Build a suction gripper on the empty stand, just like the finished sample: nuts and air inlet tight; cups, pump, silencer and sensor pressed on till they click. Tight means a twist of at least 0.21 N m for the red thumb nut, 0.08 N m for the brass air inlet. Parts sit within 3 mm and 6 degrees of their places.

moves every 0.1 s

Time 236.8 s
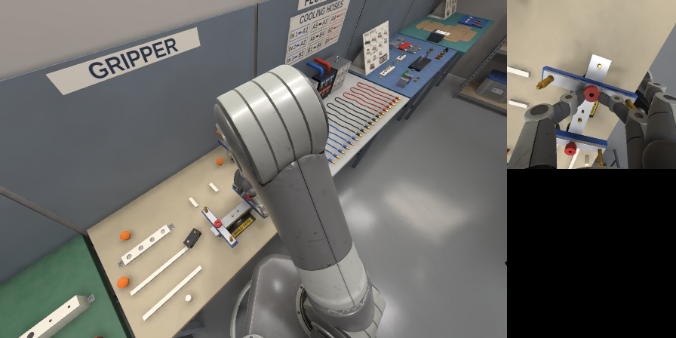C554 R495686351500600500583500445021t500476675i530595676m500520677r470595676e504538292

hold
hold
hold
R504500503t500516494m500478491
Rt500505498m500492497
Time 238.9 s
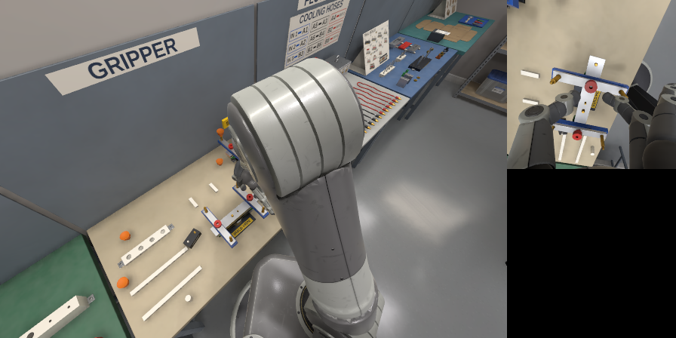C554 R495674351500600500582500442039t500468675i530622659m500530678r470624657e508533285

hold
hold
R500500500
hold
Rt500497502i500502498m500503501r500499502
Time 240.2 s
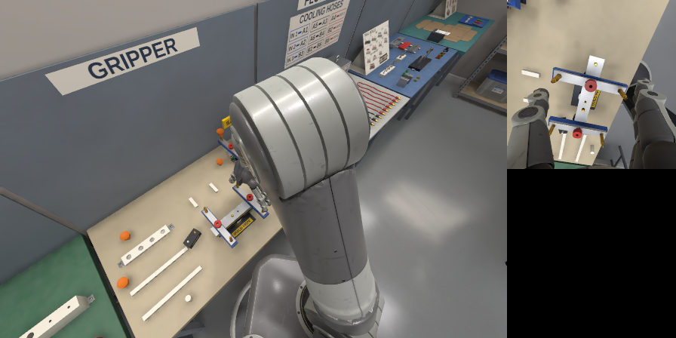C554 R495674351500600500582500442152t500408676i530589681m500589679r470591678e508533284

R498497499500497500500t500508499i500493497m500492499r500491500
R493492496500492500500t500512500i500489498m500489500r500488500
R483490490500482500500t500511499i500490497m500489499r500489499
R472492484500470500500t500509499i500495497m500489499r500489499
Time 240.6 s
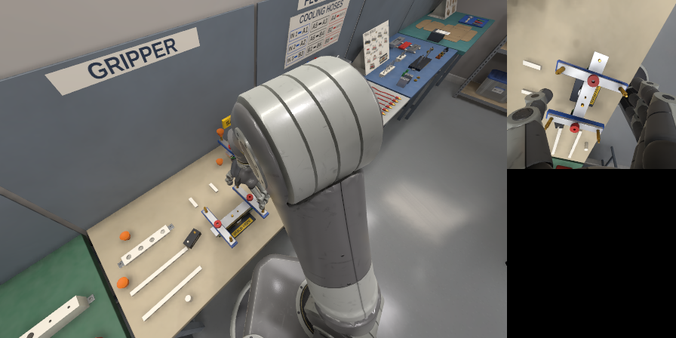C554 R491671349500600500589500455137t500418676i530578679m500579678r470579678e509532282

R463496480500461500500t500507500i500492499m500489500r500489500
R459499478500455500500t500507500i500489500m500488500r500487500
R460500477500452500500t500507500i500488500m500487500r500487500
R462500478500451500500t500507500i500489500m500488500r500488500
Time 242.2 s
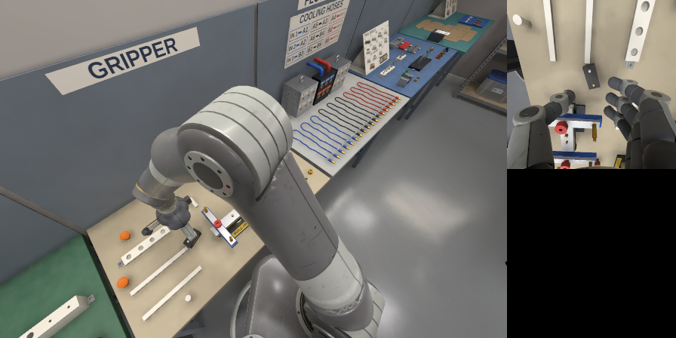C554 R434686317501600500425501566053t500459676i530536678m500536678r470535678e493543289

R499544498500473501500t500506499i500496500m500497500r500497500
R500532500500489501500t500502500i500501500m500502500r500502500
R501518500r500502500
R501507500m500502500
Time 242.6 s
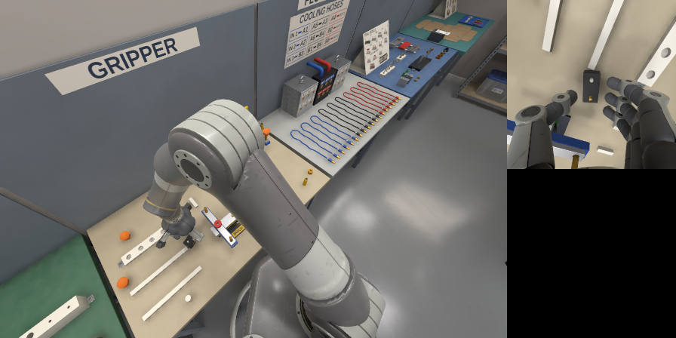C554 R434701317501600500411501546050t500462675i530535678m500535678r470535678e487551296

R501501500
hold
hold
R500506500
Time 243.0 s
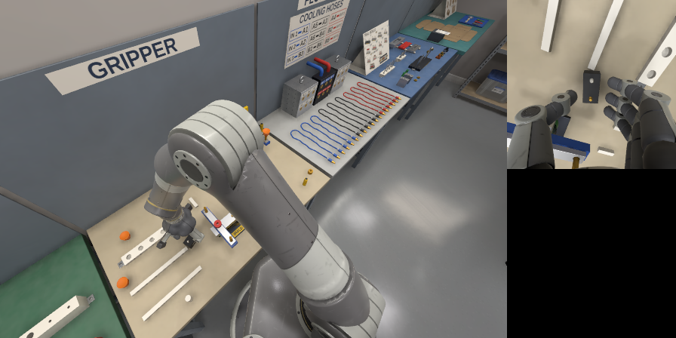C554 R434701317500600500411500546050t500462675i530536678m500536678r470536678e487551296

R500512500
R500515500
R500514500
R501513500
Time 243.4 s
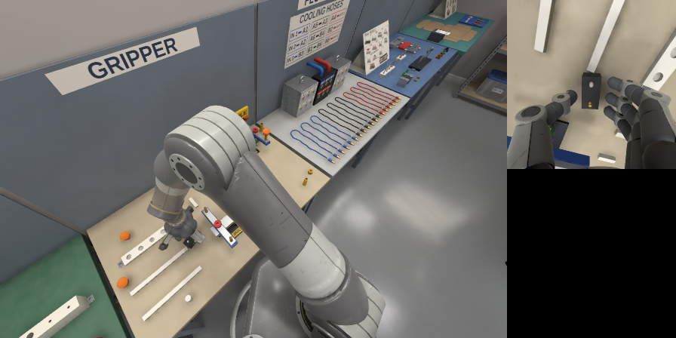C554 R434707317500600500411500547050t500462675i530536678m500536678r470536678e484555297

R501513501
R500512501
R500509500
R500504500
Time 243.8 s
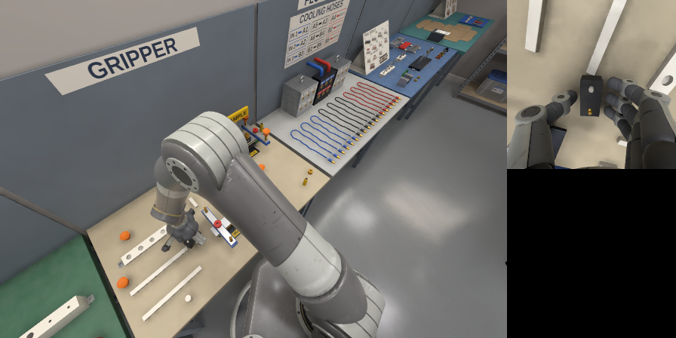C554 R434712317500600500412500547050t500462675i530536678m500536678r470536678e481558299

hold
hold
Rt500503500i500496500m500496500r500496500
Rt500511500i500488500m500489500r500489500
Rt500511500m500489500r500489500
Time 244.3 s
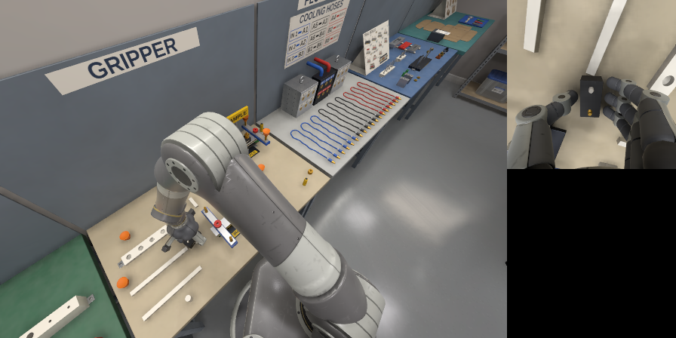C554 R434712317500600500412500547044t500465676i530532678m500532678r470532678e481558299

Rt500511500i500488500m500489500r500489500
Rt500501500i500500499m500501500r500501500
Rt500511496i500496498m500496498r500497498
R501501499t500522491i500491496m500491496r500491496
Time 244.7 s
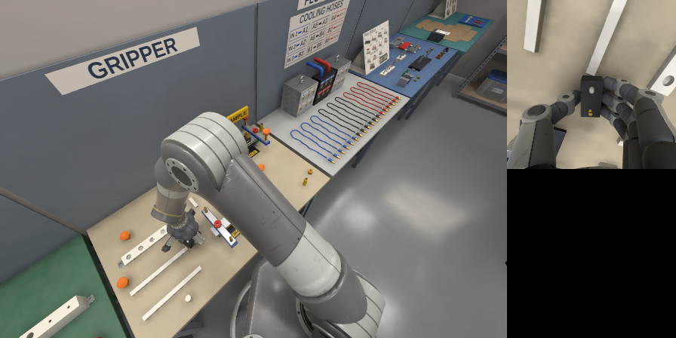C554 R434712317500600500412500547033t500471676i530527678m500527678r470527678e481558299

Rt500526489i500487496m500487496r500487496
R500499500t500524490i500487496m500487496
R500493500t500525490i500485496m500485496r500485496
R500485500
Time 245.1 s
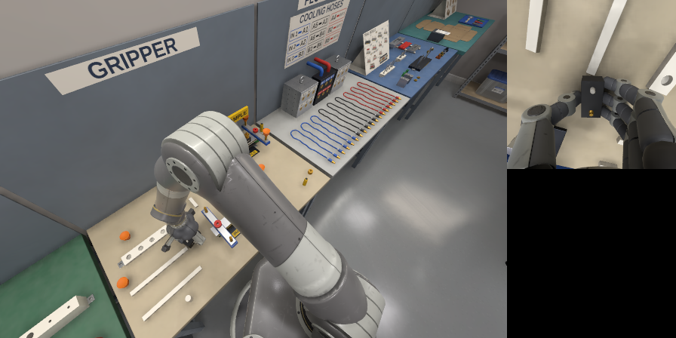C554 R434712317500600500412500547030t500473675i530526677m500526677r470526677e482558298

R501474500500501500500
R502465501500503500500
R505455503500504500500
R509447504500505500500
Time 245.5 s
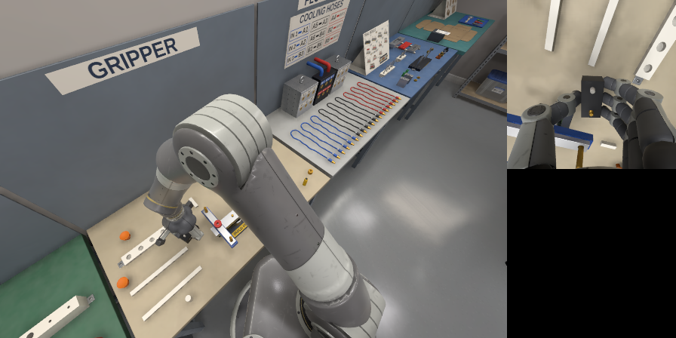C554 R435697318500600500413500550030t500473675i530526678m500526678r470526677e490548294

R516445506500506500500
R524447510499506499500
R534455515499507499500
R542464519499508499500
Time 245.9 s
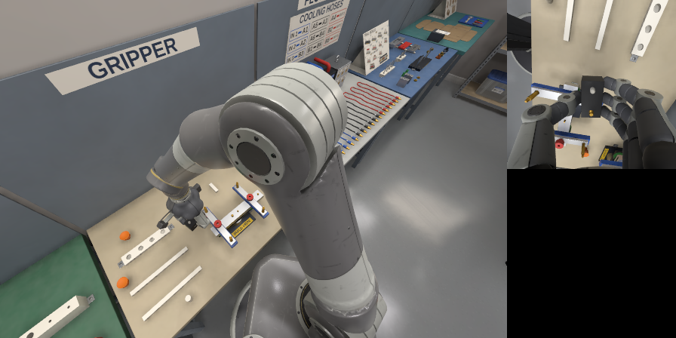C554 R448672323499600500419499559030t500473675i530526678m500526678r470526677e506535287

R549476522499507499500
R552487524500507499500
R553501524500508499500
R550514522500507499500
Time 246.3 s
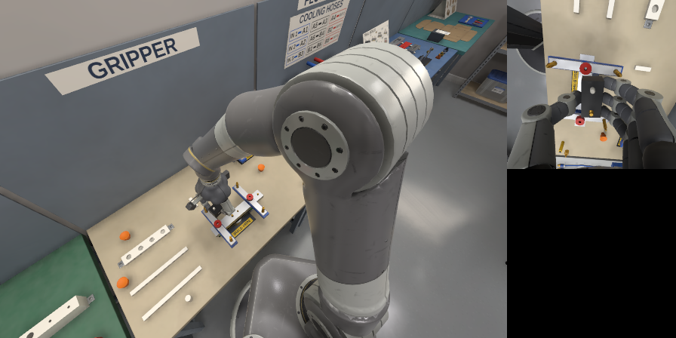C554 R467668332500600500426500567030t500473675i530526678m500526678r470526677e519529284

R538529516500506499500
R525540511500505499500
R512537506500503500500
R504527502500502500500
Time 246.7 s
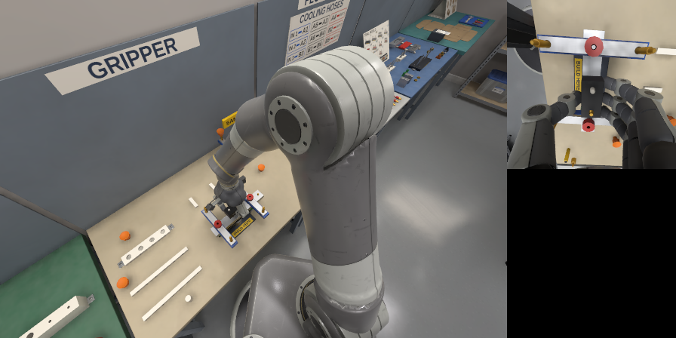C554 R479683337500600499431500572030t500473675i530526678m500526678r470526677e517534293

R501515499
R500508499
hold
hold
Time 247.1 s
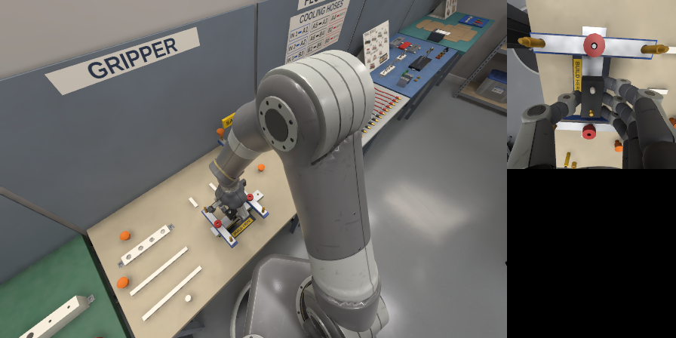C554 R480688337500600500431500573030t500473675i530526678m500526678r470526677e515536297

hold
R500501499501500501500
R501502499
R501503499501500501500
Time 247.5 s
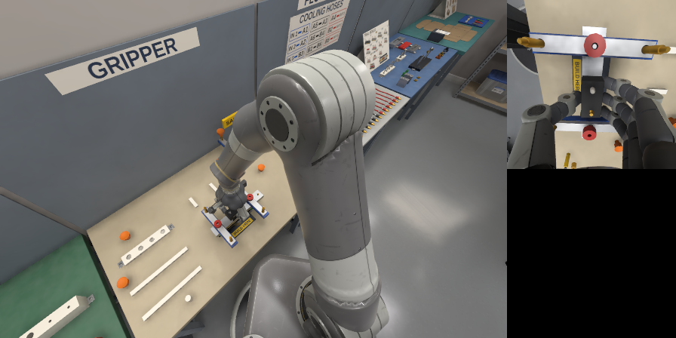C554 R480688337499600501431499573030t500473675i530526678m500526678r470526677e515536296

R501504499
R500507499
R500508500
hold
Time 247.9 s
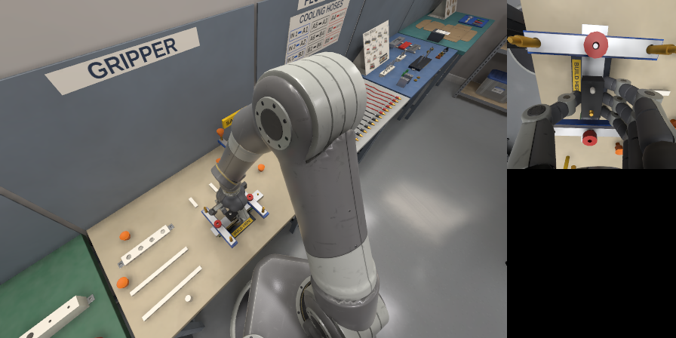C554 R480691337499600501431499573030t500473675i530526678m500526678r470526677e514537298

hold
hold
hold
R500502500
R500503500
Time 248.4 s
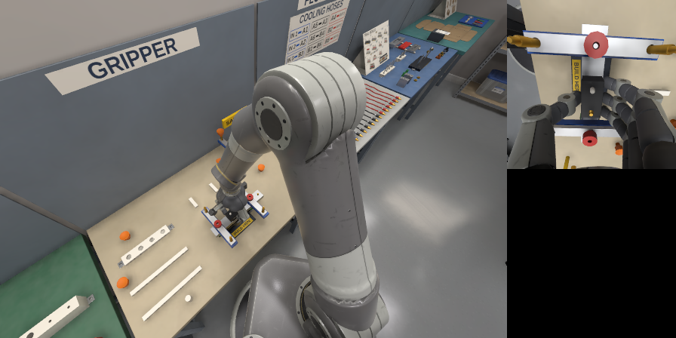C554 R480691337499600501431498573030t500473675i530526678m500526678r470526677e514537298

R500505500
R500508500
R500510500
R500510500
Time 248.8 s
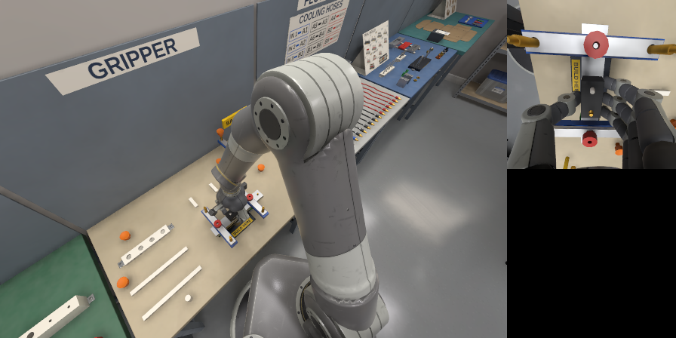C554 R479692337498600502431498573030t500473674i530526678m500526678r470526677e513538299

R500510499
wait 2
R500505499
R500500499
R500498499
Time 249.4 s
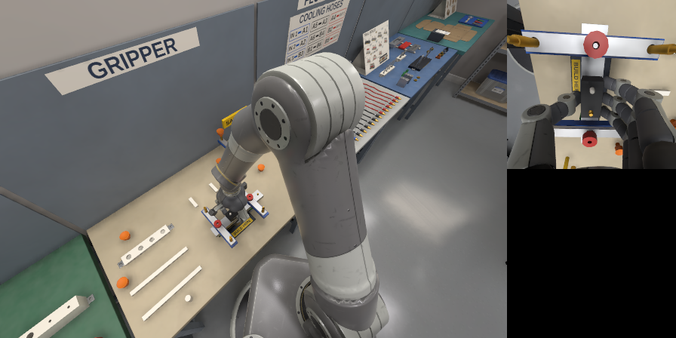C554 R480692337499600501431498573030t500473675i530526678m500526678r470526677e514537298

R500497499
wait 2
Rt500513496i500493498m500493498r500493498
Rt500501500i500499500m500499500r500499500
Rt500499500i500501500m500501500r500501500
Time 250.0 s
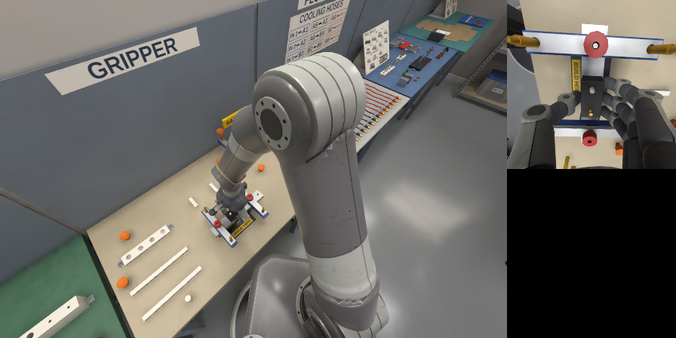C554 R480691337499600501431498573031t500472675i530526678m500527678r470527678e514537298

Rt500498500i500503500m500503500r500503500
Rt500497500i500504500m500504500r500503500
Rt500493500i500507500m500507500r500506500
hold
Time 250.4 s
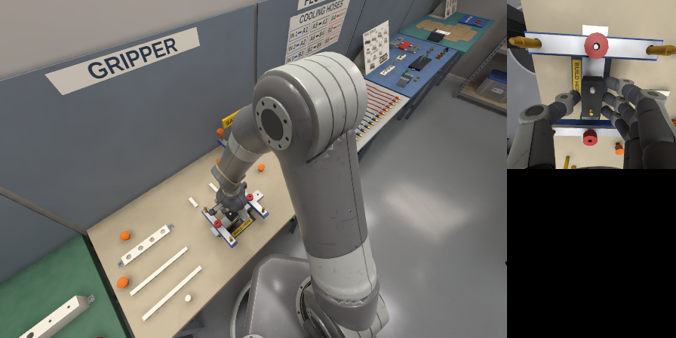C554 R480691337499600501431498573043t500467675i530532678m500533678r470532678e514537298

Rr500504500
Rr500502500
hold
R500495500
R501487500t500499501
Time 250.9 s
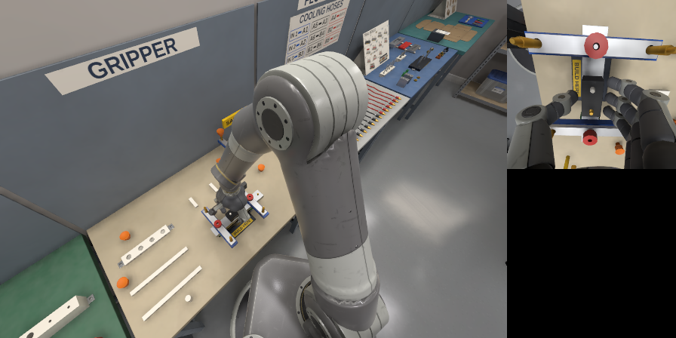C554 R480690337499600501431498573048t500464675i530535678m500535678r470535678e514536297

R507478504500499500500
R516469511500496500500
R528468521500494500500
R539475529499493499500
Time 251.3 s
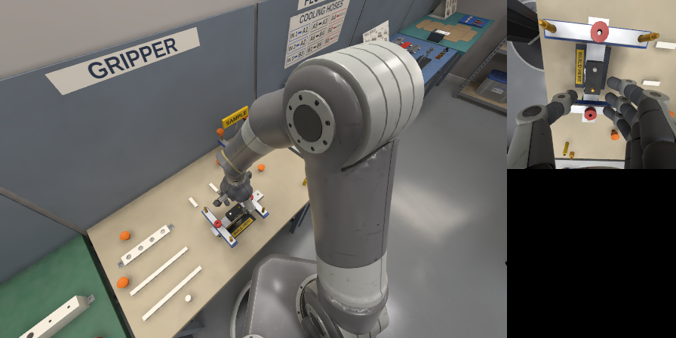C554 R486678342498600502428498569049t500463676i530535678m500535678r470535678e523531291

R546485533499492499500
R548491535499492500500
R549495535500491500500e516503511
R549498535500490499500
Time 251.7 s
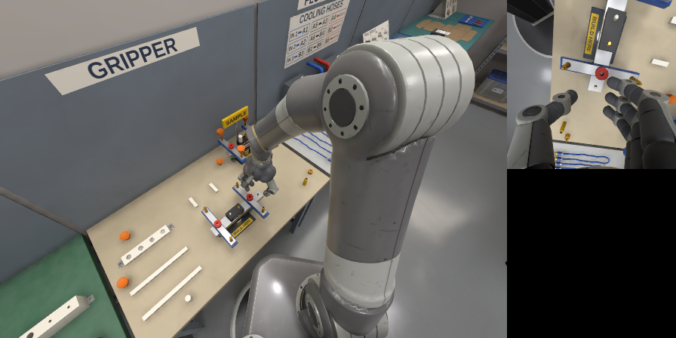C554 R507673356498600501419498559049t500463676i530535678m500535678r470535678e532531294

R549500535500489499500
R549501535500489499500
R549502535500490499500
R549504535501490499500
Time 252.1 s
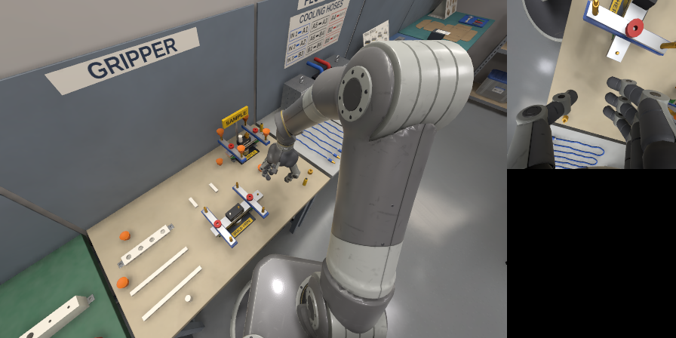C554 R526673370499600500412499547049t500463676i530535678m500535678r470535678e540535303

R549506535501490499500
R549508535500490500500
R548510535500490500500
R547514534501490499500
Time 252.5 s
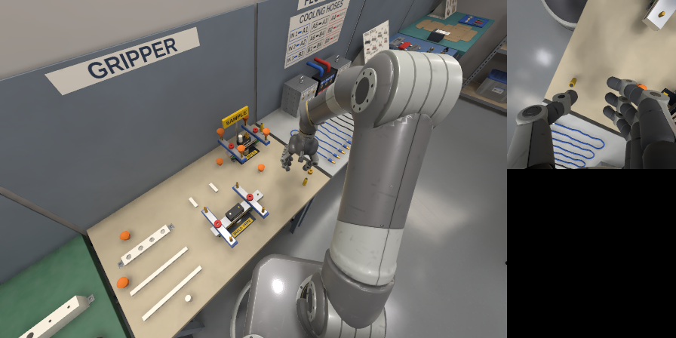C554 R548676385499600499405499532049t500463676i530535678m500535678r470535678e551543314

R545519532501491499500
R544526531501491499500
R538533527501492500500
R529540521501493500500
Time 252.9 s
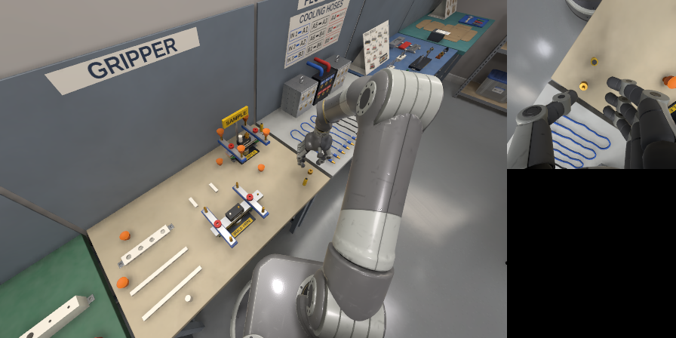C554 R567686399500600499402500518049t500463676i530535678m500535678r470535678e561556325

R518539514501495499500
R507532506502497499500
R501519502
R499507500
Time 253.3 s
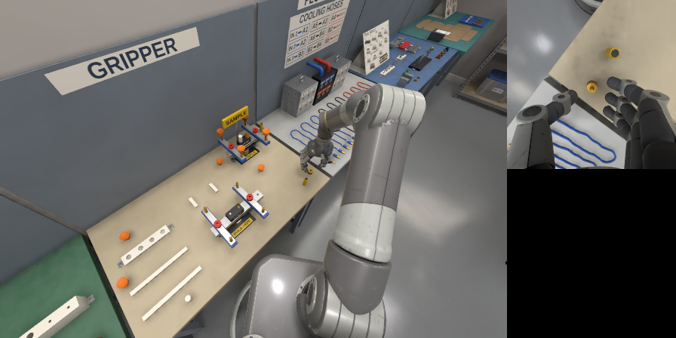C554 R574701404500600499401500512049t500463676i530535678m500535678r470535678e566566332

hold
R499500499500500500500
hold
R499500500
R499504500t500504499i500498500m500498500r500499500
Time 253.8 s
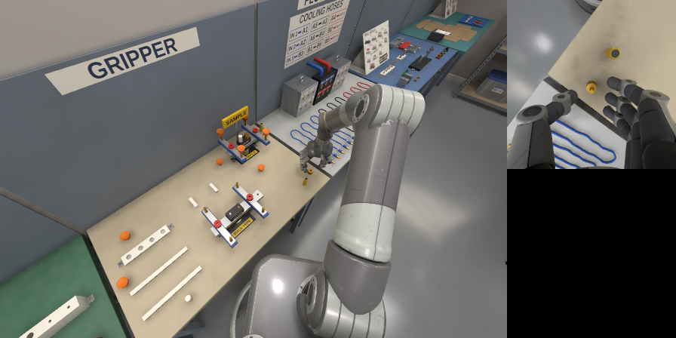C554 R574702404500600500401500512049t500463676i530535678m500535678r470535678e565566332

R499512500t500513497i500493499m500493499r500494499
R500518500t500504499i500498500m500498500r500498500
R500519501t500514496i500492498m500492498r500492498
R499516500t500497501i500500501m500500501r500500501
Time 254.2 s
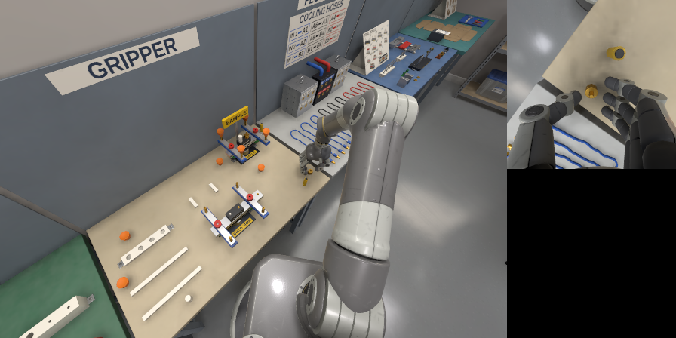C554 R574709404500600500401500512036t500471674i530531678m500531678r470531677e566570334

R499512499i500501501m500500501
R500507500r500502501
R500503500i500501500m500501500
hold
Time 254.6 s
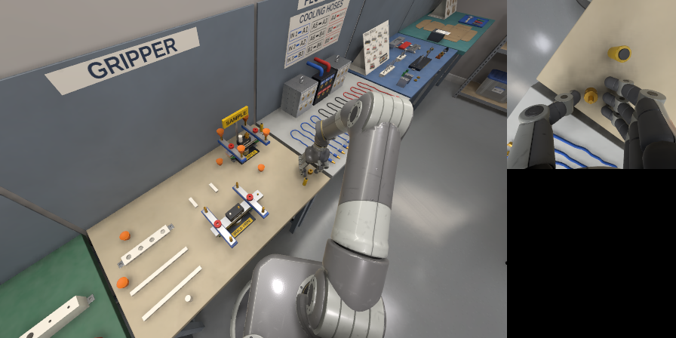C554 R574712404500600500401500512040t500468675i530531679m500531678r470531678e566572336

hold
hold
Rt500508501i500491500m500491500r500491500
Rt500511501i500487500m500487500r500488500
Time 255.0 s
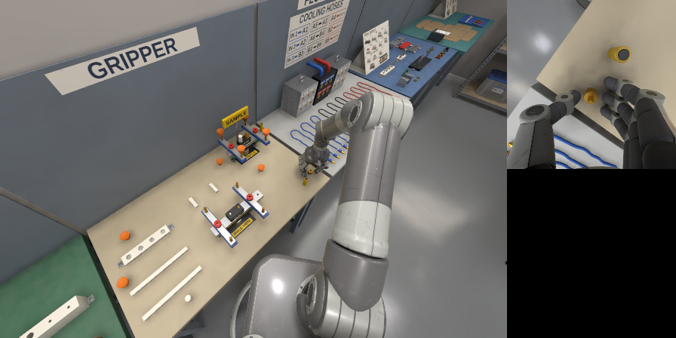C554 R574712404500600500401500512038t500468676i530529678m500529678r470529678e566572336

Rt500512500m500488500r500488500
Rt500503499i500498499m500498499r500498499
Rt500504498i500499499m500498499r500499499
R500500500t500505498m500497498
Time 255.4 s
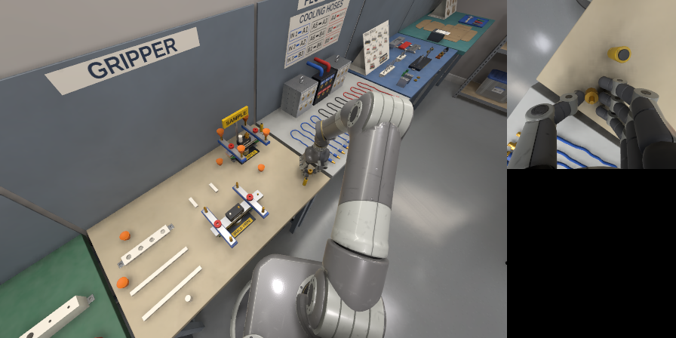C554 R574712404500600500401500512023t500476676i530520678m500523678r470520677e566572336

R500496500i500498499m500495498r500498499
R500490500r500498500
R499481499500498500500
R497472498500494500500i500499500
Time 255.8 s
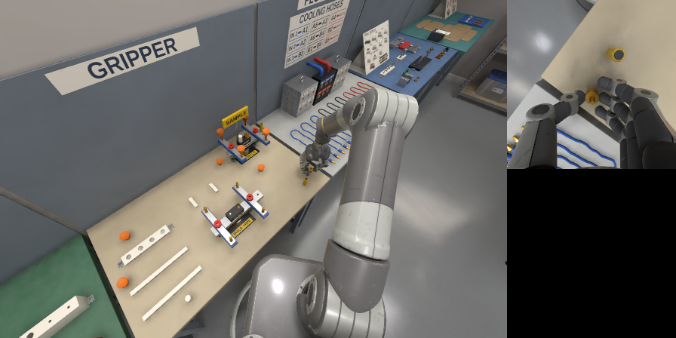C554 R574708404500600500401500511022t500477675i530519677m500523678r470518677e566569334

R492464494500488500500m500494499
R483459487500483501500t500504499
R472460480499478501500e490466476
R464465474499474500500
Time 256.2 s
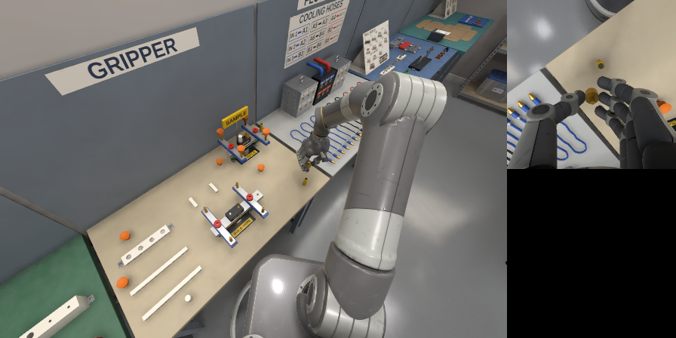C554 R564690398499600500402499481022t500477676i530518677m500523679r470518677e564556325

R458472471499472500500
R456478469499471501500
R455482467499469501500
R453486466498467501500
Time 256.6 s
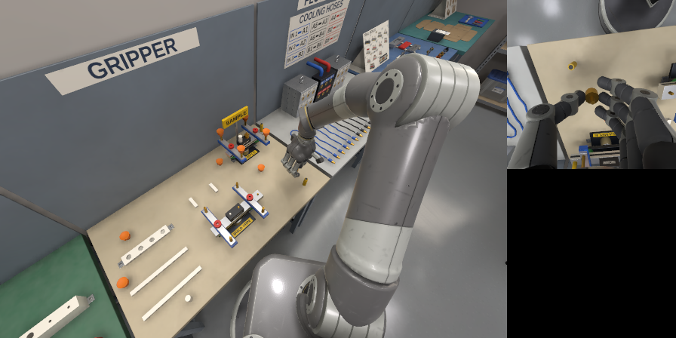C554 R545680384499600500421499439022t500477676i530518677m500523679r470518677e558544314

R452489466498466501500
R452492467498467501500
R453493467499467501500
R452494466499467501500
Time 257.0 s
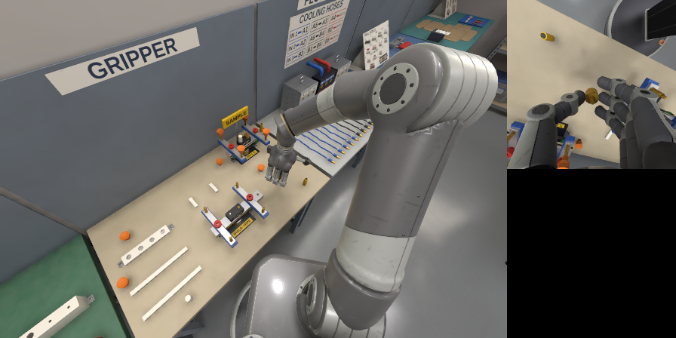C554 R524677369499600498461498408022t500477676i530518677m500523679r470518677e553538307

R452496466498468500500
R452497466498469500500
R452498466499470501500
R452498466499472501500i500499500m500493498r500499500
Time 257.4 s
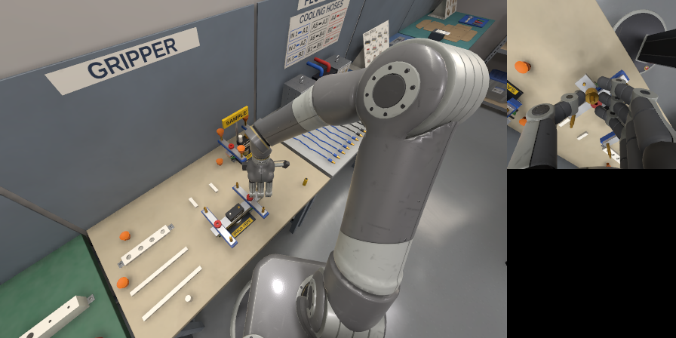C554 R503675354500600497507496400022t500477676i530518677m500523679r470518677e547535304

R454500467499475500500
R456503469499477500500
R464507475499482500500
R478511484499489500500
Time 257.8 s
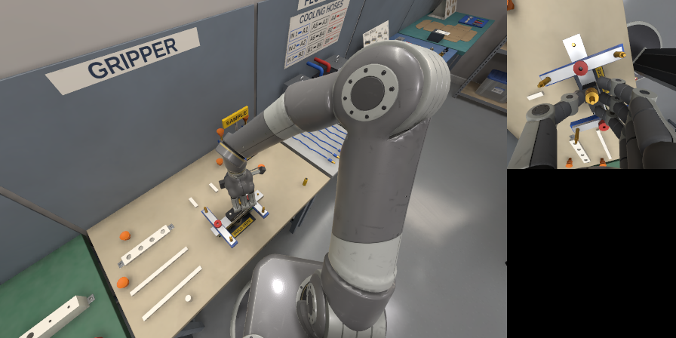C554 R486678342503600496537495407022t500477676i530517677m500522679r470517677e540536305

R490511493499494501500
R497509498
R500505499
R500502499
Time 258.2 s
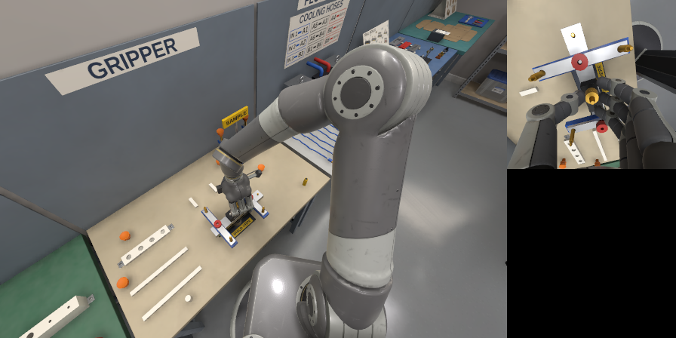C554 R484681340502600495541495409022t500477676i530517677m500522679r470517677e538538308

hold
hold
R500501502
R499502502
R499506501
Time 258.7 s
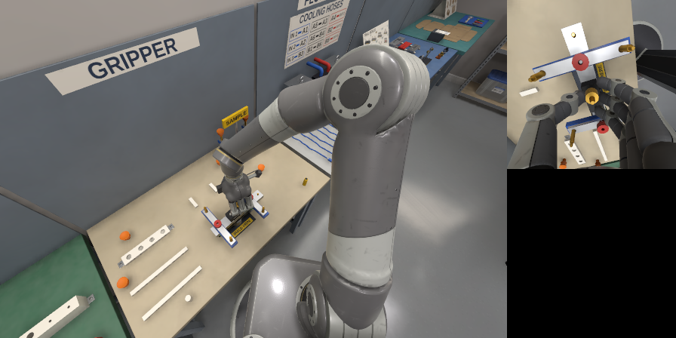C554 R484682341502600495541495409022t500477676i530517677m500522679r470517677e538539309

R500509501
R501507500
R500502500500500501500
hold
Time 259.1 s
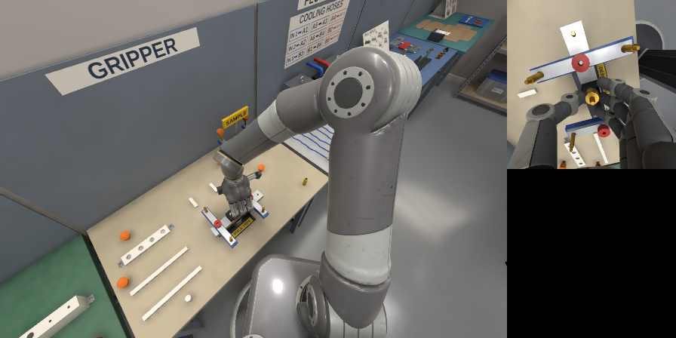C554 R483684341501600495541495409021t500478675i530517677m500522679r470517677e538540311

hold
Rt500505499i500499500m500491497r500499500
R500501500500502500500t500509497i500497499m500489496r500497499
R500500500500510500500t500511496i500496499m500488496r500496498
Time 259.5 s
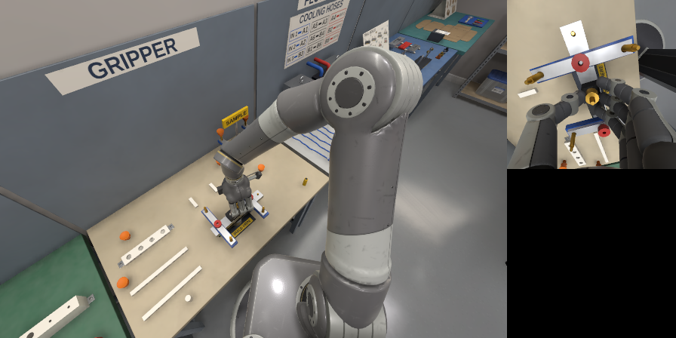C554 R483684341501600495540495408021t500478675i530516677m500522678r470516677e538540311

R500500500500520500500i500496499
R501500499500536500500e491495491
R501500499500550500500t500510497m500487496r500499500
R501500499500556500500
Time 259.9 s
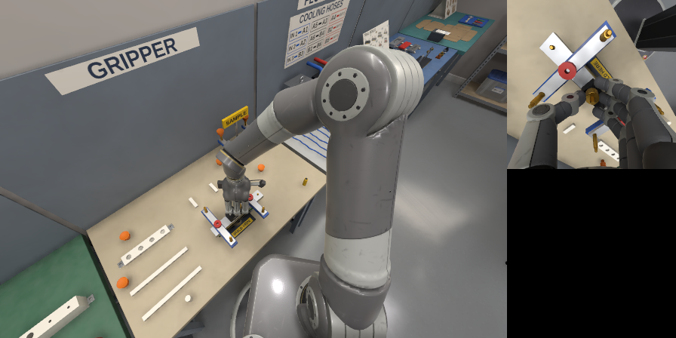C554 R484684341499600495489495401020t500479675i530513676m500522678r470513676e535538307

R501500499500557500500
R501500499500557500500
R500500499500557500500
R500500499500556500500
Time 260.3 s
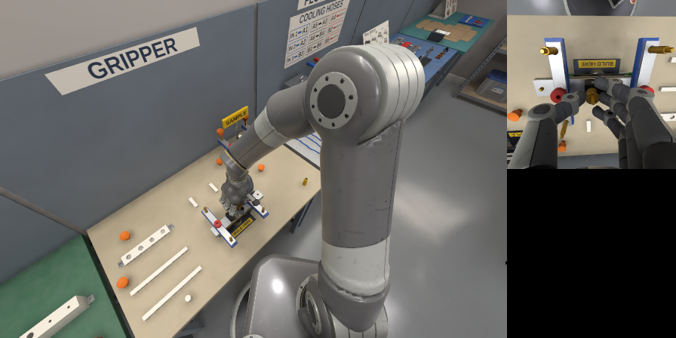C554 R484684341495600498417495445020t500479675i530513676m500522678r470513676e529535302

R500500499500554500500
R500500499500553500500
R499500499500552500500
R499500499500552500500
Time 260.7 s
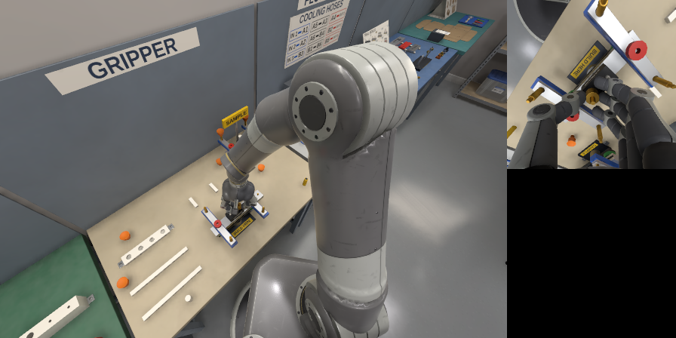C554 R484684341495600501401495513020t500479675i530513676m500522678r470513676e523533296

R499500499500551500500e480498486
R499500500500551500500
R499500500500551500500
R499500500500552500500
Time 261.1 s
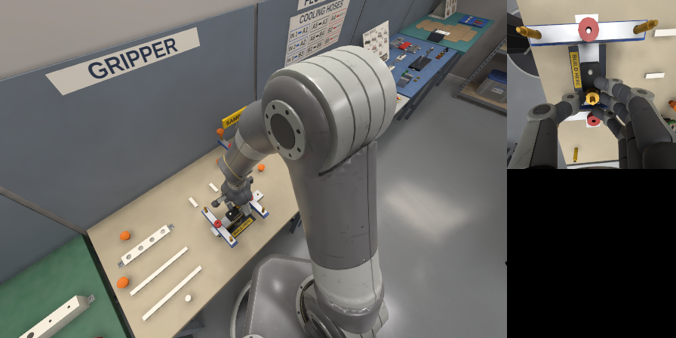C554 R484684340497600505448495585020t500479675i530513676m500522678r470513676e515533291

R499500500500553499500
R499500500500554499500
R499500501500555500500
R500500501501556500500
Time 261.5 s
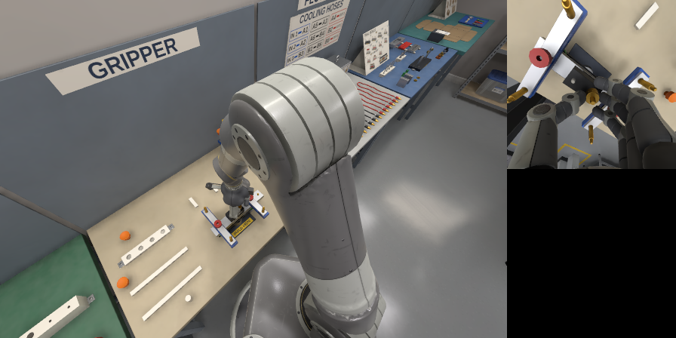C554 R484684340502600504528495596020t500479676i530513676m500522678r470513676e507534286

R500500501501556500500
R500501501500557500500
R500500501500557500500
R500500501500557500500
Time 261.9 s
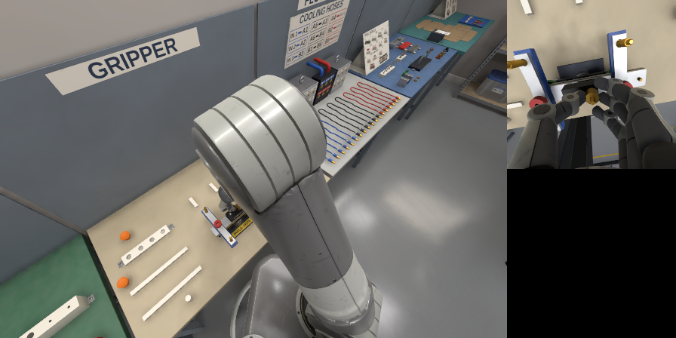C554 R483684340504600502586495550020t500479676i530513676m500522678r470513676e499537282

R501500501500556500500
R501499501500556500500i500499500m500486495r500499500e479510490
R501498501500556500500
R501498500500549500500
